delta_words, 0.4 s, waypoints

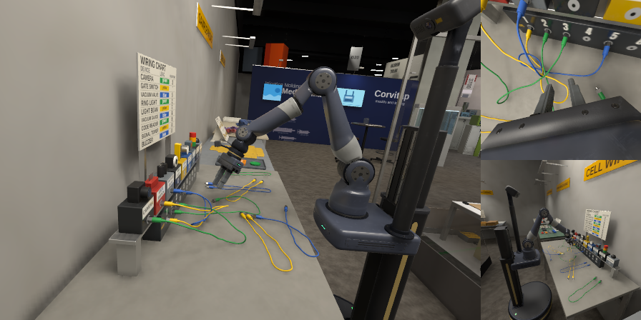R -58 344 893, -42 87 -25, -52 -1 86, 30. Base. Camera 474, 2 26 97, 100 -9 0

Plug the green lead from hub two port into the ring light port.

R right 3 down 70 away 119 ccw 13 B500500500
